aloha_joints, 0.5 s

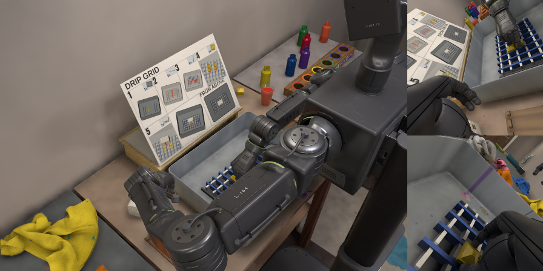R joints 46 25 -91 109 48 -47 -5, 308 73 41, 1 2 -100, 0 100 2, 15, tips 13 20 105, 12 57 105, 6 38 53, -9 35 47, -18 35 43. L joints 88 94 -112 114 113 -42 -58, 375 352 162, 0 -1 -100, -50 87 -1, 44, tips 12 -11 105, 20 -67 105, 5 -67 106, -8 -34 56, -18 -33 50. Torso joints 804. Base. Camera -168 754 1060, 50 -51 -70, -71 -70 0
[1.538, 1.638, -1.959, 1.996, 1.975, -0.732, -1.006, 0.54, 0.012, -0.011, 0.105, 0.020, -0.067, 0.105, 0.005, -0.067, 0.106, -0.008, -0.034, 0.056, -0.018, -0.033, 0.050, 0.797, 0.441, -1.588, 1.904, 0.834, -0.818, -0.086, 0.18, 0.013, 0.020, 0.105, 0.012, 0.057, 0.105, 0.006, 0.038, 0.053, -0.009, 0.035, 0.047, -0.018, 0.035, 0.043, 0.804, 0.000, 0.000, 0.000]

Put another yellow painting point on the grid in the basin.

[1.538, 1.638, -1.959, 1.996, 1.975, -0.732, -1.005, 0.54, 0.012, -0.011, 0.105, 0.020, -0.067, 0.105, 0.005, -0.067, 0.106, -0.008, -0.034, 0.055, -0.018, -0.033, 0.050, 0.795, 0.439, -1.589, 1.898, 0.833, -0.814, -0.089, 0.00, 0.013, 0.025, 0.104, 0.013, 0.053, 0.105, 0.006, 0.037, 0.054, -0.009, 0.036, 0.047, -0.018, 0.035, 0.043, 0.804, 0.000, 0.000, 0.000]
